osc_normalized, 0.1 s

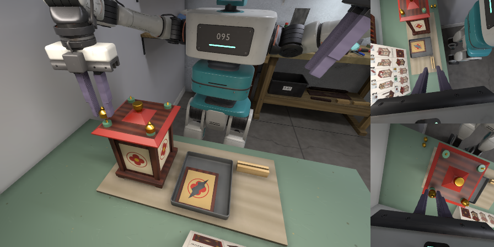R 567 -218 292, 1 0 -100, -30 95 -1, 25. L 374 258 409, 3 -31 -95, -99 -11 0, 28. Base. Camera 840 122 552, -73 -28 -62, -37 93 1

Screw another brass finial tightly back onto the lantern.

[0.001, 0.000, -0.023, 0.001, 0.007, 0.021, 0.70, 0.000, 0.000, 0.000, 0.000, 0.000, 0.000, 0.57, 0.000, 0.000, 0.000]
